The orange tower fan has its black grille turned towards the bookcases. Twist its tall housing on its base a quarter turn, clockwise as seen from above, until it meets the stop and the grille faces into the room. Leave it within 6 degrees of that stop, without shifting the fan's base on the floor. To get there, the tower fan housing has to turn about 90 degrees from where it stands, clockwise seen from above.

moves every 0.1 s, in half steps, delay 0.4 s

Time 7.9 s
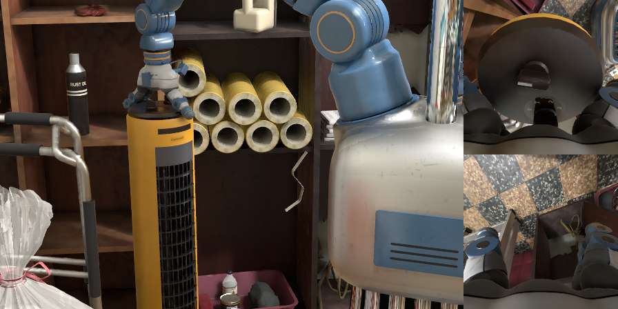C517 R627637699500600500406500534114t500428616i515570617m485570617e658530653 L456606685501600500576499435115t500593599i515405598m485405599e493501641

L520406482t500501499i500502502m499502502
L534416470i500502503
L540436465
L538460466m500499499
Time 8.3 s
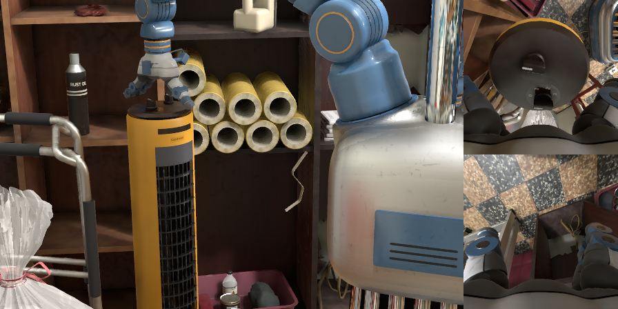C517 R627637699500600500406500534114t500428616i515570617m485570617e658530653 L458592684500600501576500434115t500590601i515407601m485408601e498493638

L523482480
hold
hold
hold
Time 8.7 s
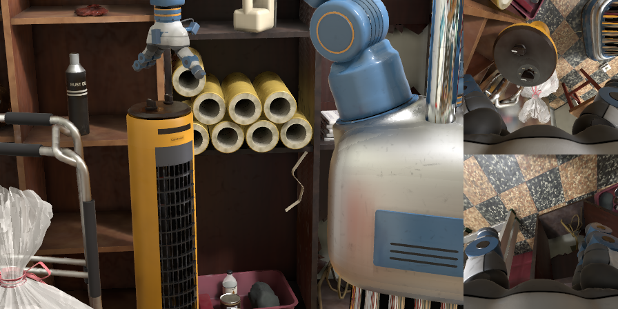C517 R627637699500600500406500534114t500428616i515570617m485570617e658530653 L466579677500600501575500434115t500592600i515409603m485410604e507481629

L499500498m500499499
hold
hold
hold
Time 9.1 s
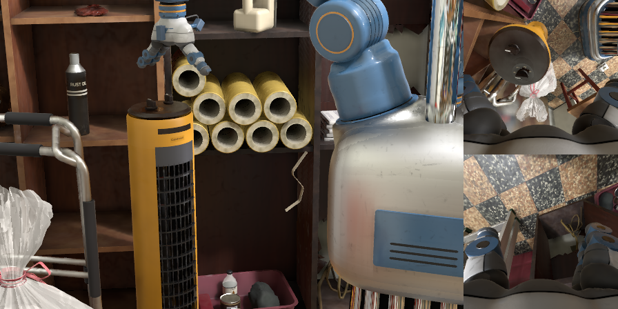C517 R627638699500600500406500534114t500428616i515570617m485570617e658530653 L466579677500600500575500434115t500592600i515409603m485410603e508481629

hold
hold
hold
hold
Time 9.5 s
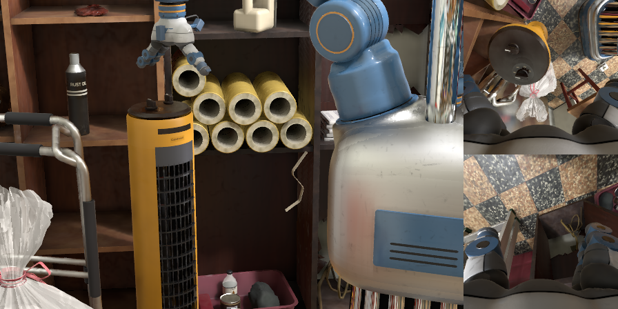C517 R627638699500600500406500534114t500428616i515570617m485570617e658530653 L466579677500600500575500434115t500592600i515409603m485409603e508481629

hold
hold
hold
hold
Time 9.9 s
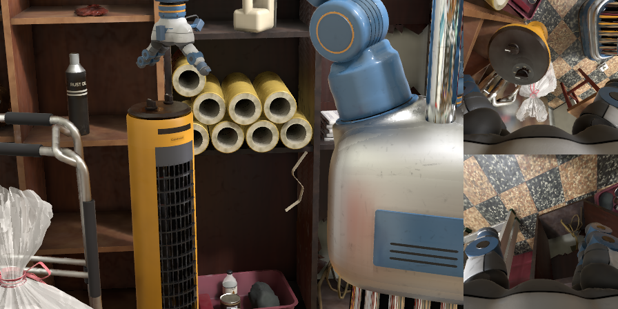C517 R627638699500600500406500534114t500428616i515570617m485570617e658530653 L466579677500600500575500434115t500592600i515409603m485409603e508481629

done
